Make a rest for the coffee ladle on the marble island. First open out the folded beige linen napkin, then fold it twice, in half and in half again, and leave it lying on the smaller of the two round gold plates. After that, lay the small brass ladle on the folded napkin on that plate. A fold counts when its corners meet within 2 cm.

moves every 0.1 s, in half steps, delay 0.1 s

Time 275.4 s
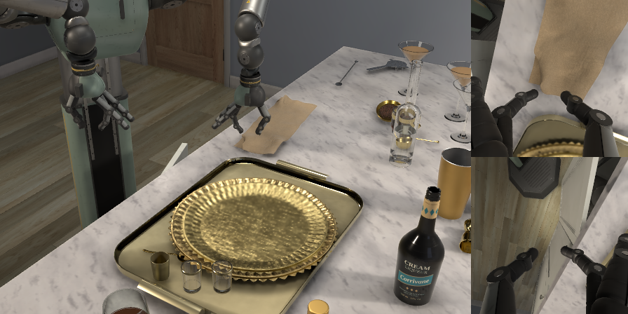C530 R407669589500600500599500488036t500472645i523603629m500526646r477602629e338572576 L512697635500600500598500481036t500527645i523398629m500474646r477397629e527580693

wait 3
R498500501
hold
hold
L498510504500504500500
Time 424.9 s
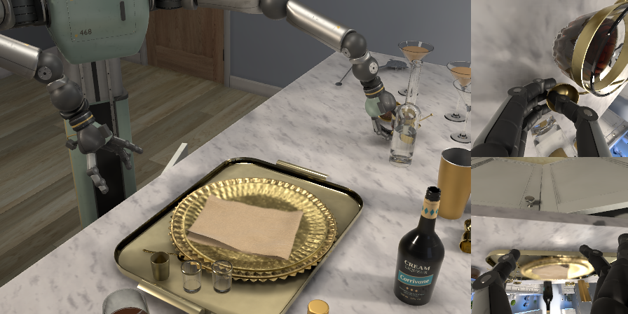C530 R427691559547587483535500594098t500441645i523602629m500557647r477602629e325595571 L622703643545589490589455494000t500507643i523501644m500492647r477500644e533613694

L438452508t500491496i500503498m500512495r500503499
L424448514
L415450518
L411460522
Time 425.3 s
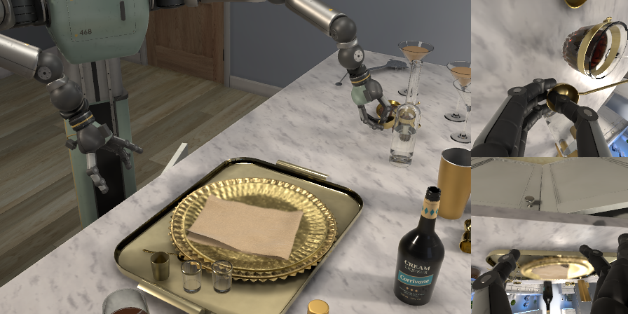C530 R426691559547587483535500594098t500441645i523602629m500557647r477602629e325595571 L608693645545589490589454494000t500507643i523502644m500492647r477500645e534607712

L410468525
L419476526
L438484521
L457488513
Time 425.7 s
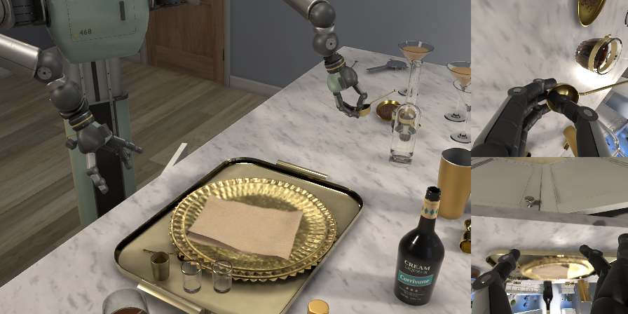C530 R426691559547587483535500594098t500441645i523602629m500557647r477602629e325595571 L590687650545589490589454494000t500507643i523502644m500492647r477500645e533607725

L475494507
hold
hold
hold
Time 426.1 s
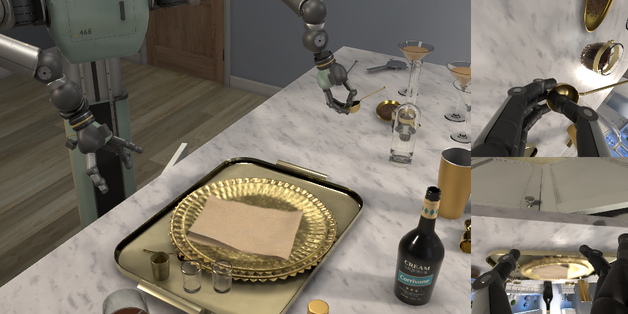C530 R426691559547587483535500594098t500441645i523602629m500557647r477602629e325595571 L586687651545589490589455494000t500507643i523502644m500492647r477500645e533607726

hold
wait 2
L498498501t500492497i500502499m500513495r500504498
hold
hold
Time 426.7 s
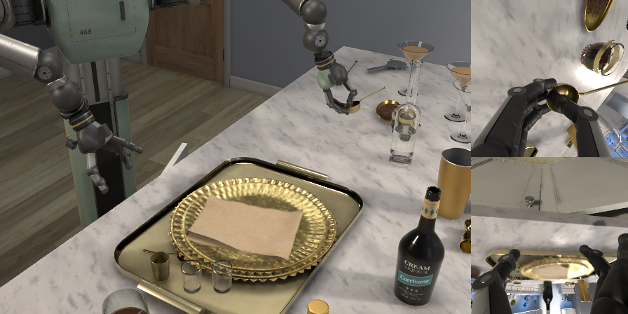C530 R426691559547587483535500594098t500441645i523602629m500557647r477602629e325595571 L587687651544589490589455494000t500507643i523502644m500492647r477500645e533607726

L497496500
hold
L488496494498502501500e501488492
L472494484e501490489
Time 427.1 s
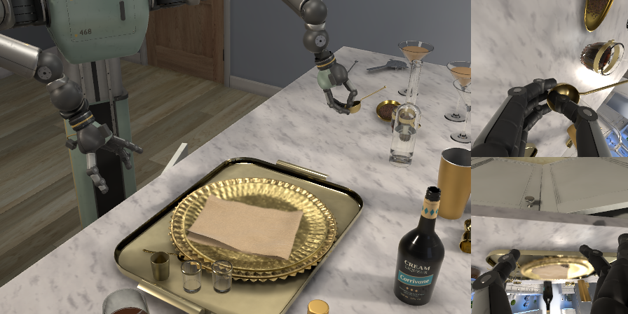C530 R426691559547587483535500594098t500441645i523602629m500557647r477602629e325595571 L586687650544589490589456494000t500507644i523502644m500493647r477501644e533606726

L452490469498506504500e502492483
L433490454498508507500
L419484442496510508500
L412486440497512510500
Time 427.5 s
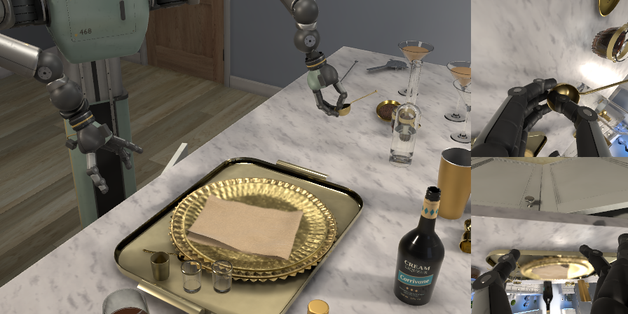C530 R426691559547587483535500594098t500441645i523602629m500557647r477602629e325595571 L573685640539591486591459490000t500507644i523502644m500493647r477501644e533604721

L412486437497512510500
L412486437497512510500
L417488430497512510500e500478439
L425490424497510510500
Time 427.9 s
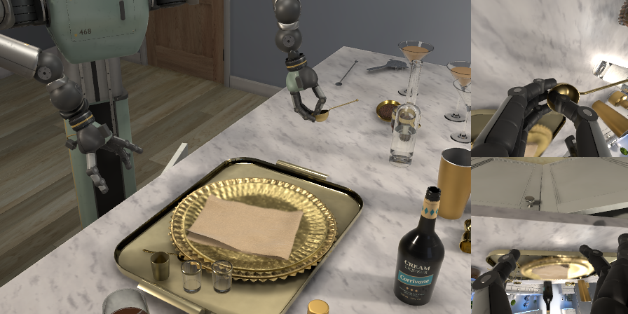C530 R426691559547587483535500594098t500441645i523602629m500557647r477602629e325595571 L555683626531593481592465482000t500507644i523502644m500492647r477501644e534601711

L432490416497510510500
L435494411497512510500
L438494411497512510500
L441494412497512510500t500491496m500513494
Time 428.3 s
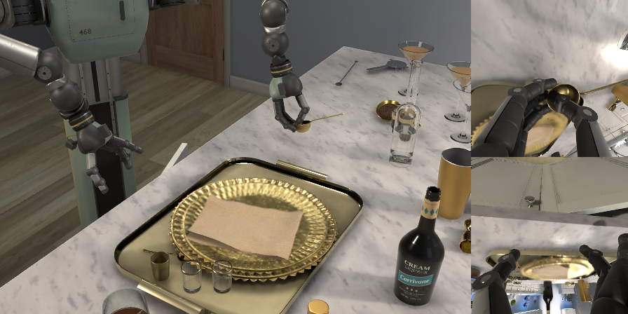C530 R426691559547587483535500594098t500441645i523602629m500557647r477602629e325595571 L541681606523595477593472475000t500507644i523502644m500492647r477501644e532598694

L440494415497512510500e478490418
L439492410497512510500
L441492412497512510500
L439496410497512510500
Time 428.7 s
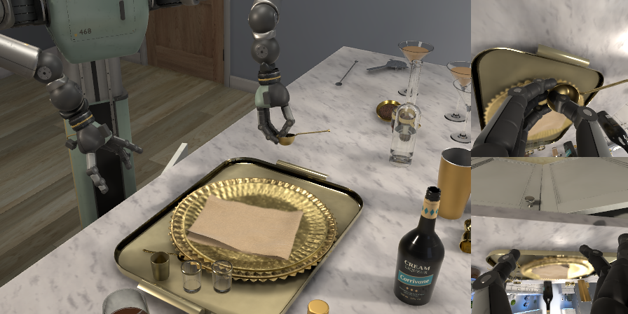C530 R426691559547587483535500594098t500441645i523602629m500557647r477602629e325595571 L528680587514596474592478467000t500507644i523502644m500493647r477501644e527597676

L441500412496512508500
L443504412498510507500
L445510411498510507500
R498498501 L447514410498510507500
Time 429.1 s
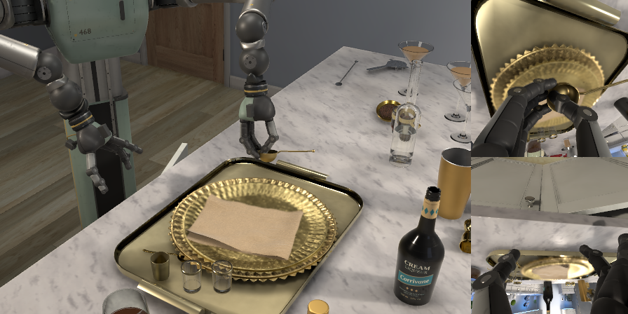C530 R426691559547587483535500594098t500441645i523602629m500557647r477602629e325595571 L516682566506596472590483460000t500507644i523502644m500493647r477501644e517599659

L449518410499508508500
L449520410499508508500
L453522415499508506500
L458522424498506504500e383526416
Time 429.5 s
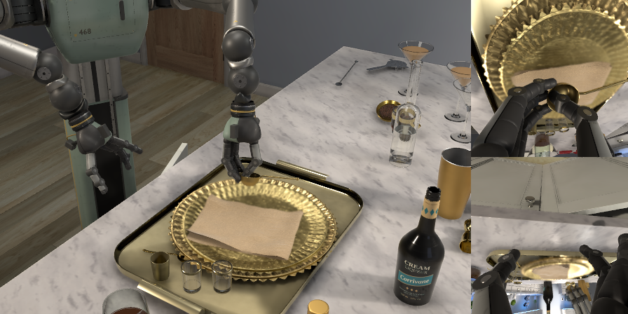C530 R426691558547587483535500594098t500441645i523602629m500557647r477602629e325595571 L505687546498596473588489454000t500507644i523502644m500493647r477501644e498604639

L462520433498506504500e372530425
L472524448498504504500m500514493e375554438
L479526460497504502500e401570461
L488530479e453552486
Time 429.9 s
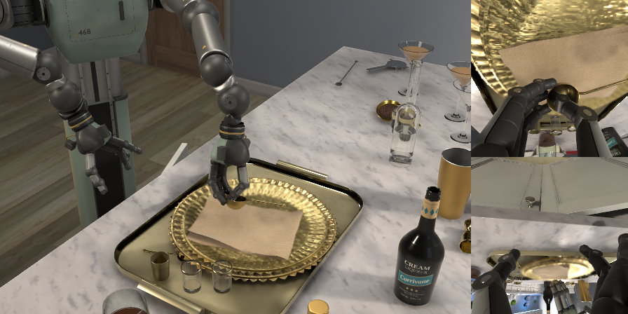C530 R426691558547587483535500594098t500441645i523602629m500557647r477602629e325595571 L498693533494596473587492451000t500507644i523502644m500493647r477501644e474614626

L499532498e492530499
L503520508e504514502
L502504509e502506503
Le498506501
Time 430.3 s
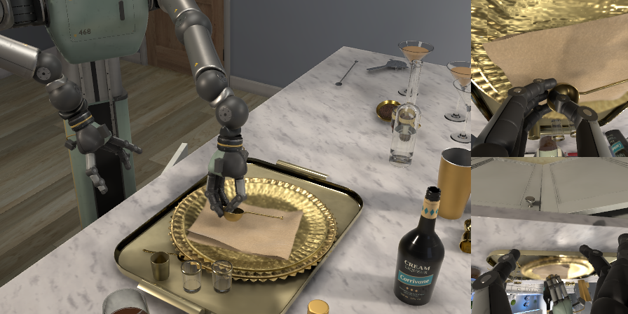C530 R426691559547587483535500594098t500441645i523602629m500557647r477602629e325595571 L498698532494596472587491451000t500507644i523502644m500493647r477501644e473617626

hold
hold
hold
hold
L500500510
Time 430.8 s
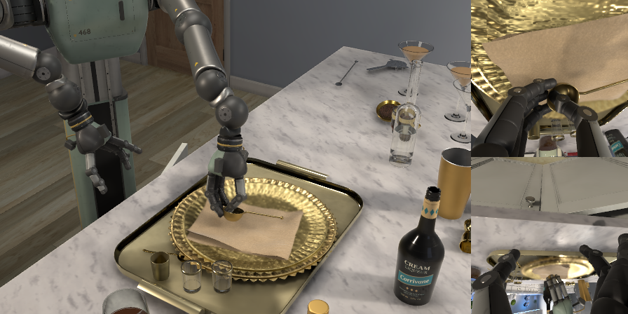C530 R426691558547587483535500594098t500441645i523602629m500557647r477602629e325595571 L498698531494596472587491451000t500507644i523502644m500493647r477501644e473617626

L501504512
L503508513
L503508513499500498500
L501508512
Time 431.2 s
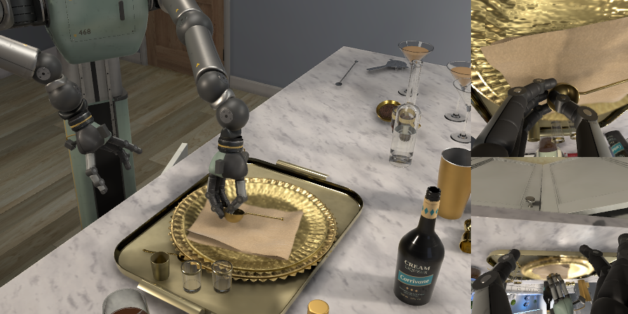C530 R426691558547587483535500594098t500441645i523602629m500557647r477602629e325595571 L498700532494596472587491451000t500507644i523502644m500493647r477501644e475617627

L500506510
L499508508
L499506508500500500500
L498506507
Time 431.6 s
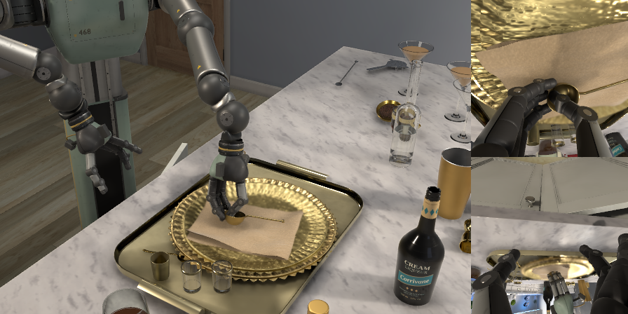C530 R426691558547587483535500594098t500441645i523602629m500557647r477602629e325595571 L498702533494596472587491451000t500507644i523502644m500493647r477501644e474618627

L499506508
hold
hold
hold
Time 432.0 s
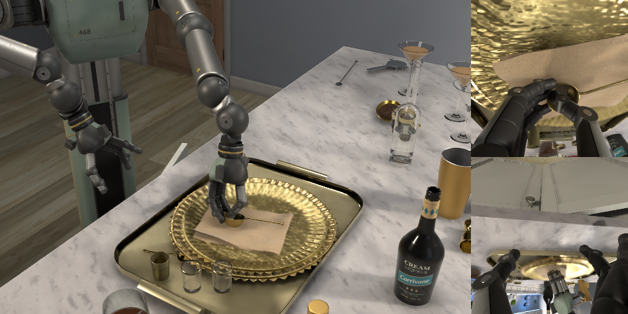C530 R426691558547587483535500594098t500441645i523602629m500557647r477602629e325595571 L498703533494596472587491451000t500507644i523502644m500493647r477501644e474619627

hold
Lt500492497
L499496508t500497499i500501500m500506498r500501500
L501494507t500500499i500499500m500499500r500499500
Lt500501500
L501494507i500499500
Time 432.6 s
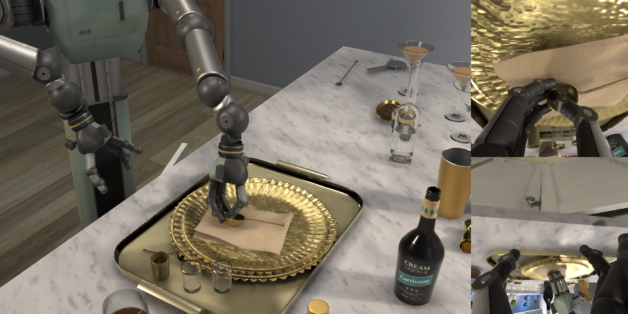C530 R426691558547587483535500594098t500441645i523602629m500557647r477602629e325595571 L499703532494596472587491451000t500509644i523501644m500491647r477500645e474619627

L499494508t500501500i500499500m500500499r500499500
L499492508t500502500i500498500m500498500r500498500
L501490507t500506500i500492501m500494500r500493501
L501484507t500510500i500486502m500492500r500486502
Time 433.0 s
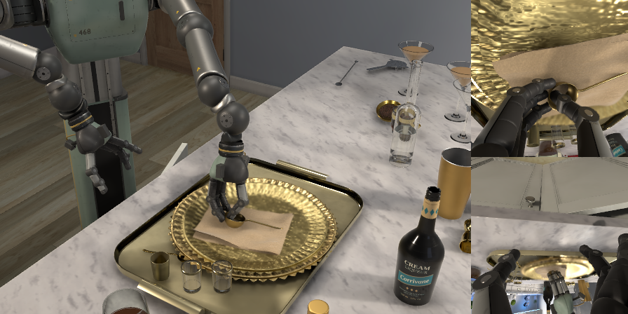C530 R426691558547587483535500594098t500441645i523602629m500557647r477602629e325595571 L499702532494596472587491451003t500510644i523499644m500490647r477499645e474618627

L499476508i500485502r500486501
L500468513r500489501
L499460518500498500500i500494501
L495448529502490499500
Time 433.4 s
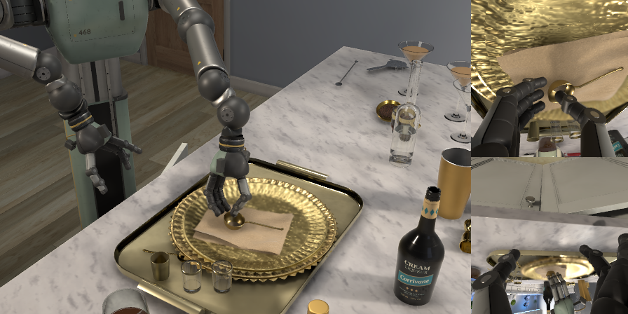C530 R426691558547587483535500594098t500441645i523602629m500557647r477602629e325595571 L499697533494596472587491451019t500519645i523484646m500483647r477484646e477612628

L491440540502482499500
L486448547503474498500i500499500
L483460549504470499500
L480470546506468498500
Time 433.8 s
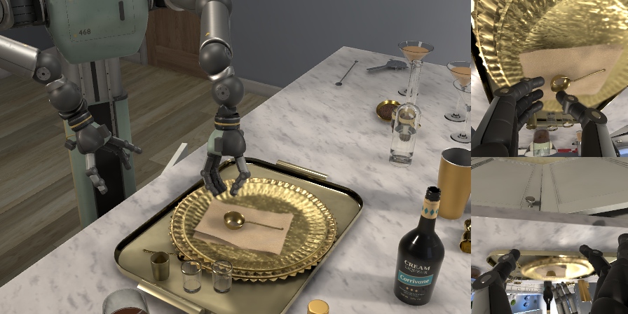C530 R426691559547587483535500594098t500441645i523602629m500557647r477602629e325595571 L497685540500596473593490465020t500520645i523483646m500482647r477483646e491600635

L482472542506466498500
L481472538503468498500
L483474536503472498500
L489480531503478498500
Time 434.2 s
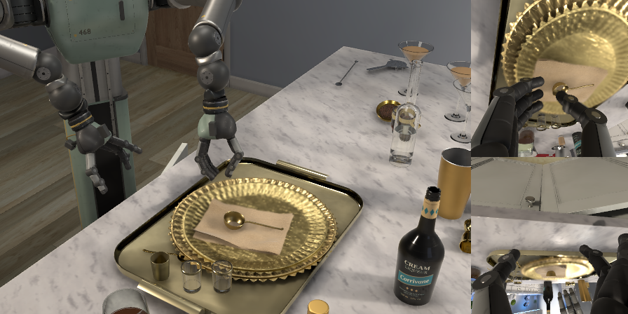C530 R426691558547587483535500594098t500441645i523602629m500557647r477602629e325595571 L493679548509597476599488488020t500520645i523482646m500482647r477483646e495595638

L493486521502486499500
L497492512
L499498506501498502500
hold
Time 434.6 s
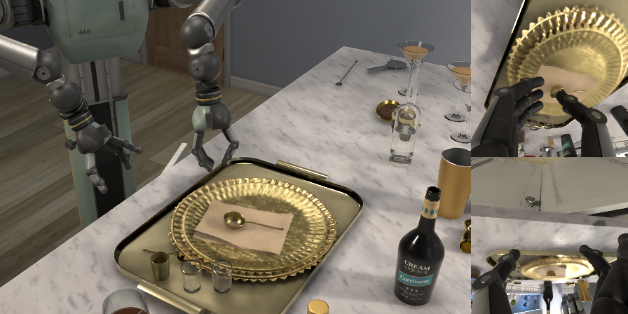C530 R426691559547587483535500594098t500441645i523602629m500557647r477602629e325595571 L492677552512597478599487497020t500520645i523482646m500482647r477483646e496594639

L500498503500500500500
L501498507t500502500i500498500m500498499r500497500
L503496523500498500500t500505500i500494500m500494499r500494500
L508494542501498502500t500509500i500491500m500491500r500491500e525484521
